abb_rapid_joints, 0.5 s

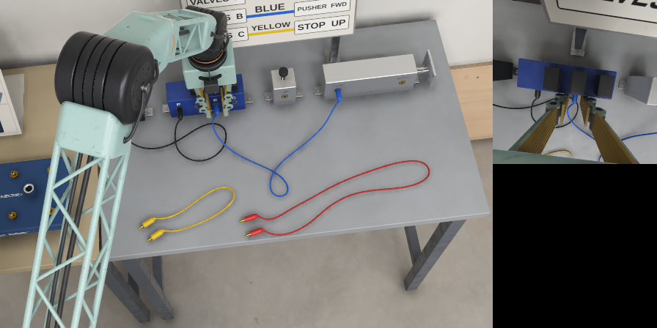R joints 24 50 89 0 41 -24, 824 -347 913, 0 0 -100, 0 -100 0, 30. Torso joints 161. Camera -58 -397 2426, 43 -1 -90, -11 -99 -4
MoveAbsJ [23.6,49.6,89.4,-0.1,41.0,-23.6], vmax, fine, tool0;
g_MoveTo 30.4;
Set_torso [160.7];

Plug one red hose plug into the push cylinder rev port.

MoveAbsJ [24.7,46.1,93.6,0.0,40.2,-30.3], vmax, fine, tool0;
